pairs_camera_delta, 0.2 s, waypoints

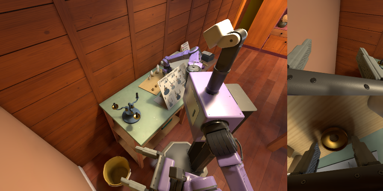R 267 -199 1510, 13 78 61, 86 -40 33, 67. L -34 219 422, -93 -18 32, 36 -59 72, 94. Base. Camera 1001, -4 -69 -72

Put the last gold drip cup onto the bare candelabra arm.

R: position x=+0 y=+6 z=+7 rotation rx=+0.1 ry=+0.0 rz=+0.1 | L: position x=+0 y=+0 z=+0
